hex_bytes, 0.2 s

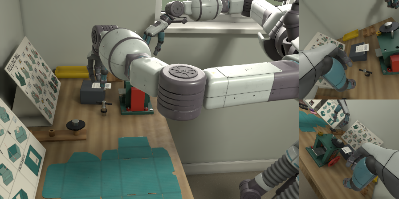R 36 561 1588, -12 99 -8, -83 -14 -54, 37, tips 21 29 153, 33 87 154, 9 86 154. L -179 559 1208, 0 100 1, 53 1 -85, 44, tips 22 -26 153, 34 -90 155, 9 -90 154. Base. Camera 758, 2 47 88, 100 -5 0

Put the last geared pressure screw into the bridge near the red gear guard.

800800800800800800AF78008008008008008008008008005FC8E08A681580354FA25800800800800800800800800800800800800
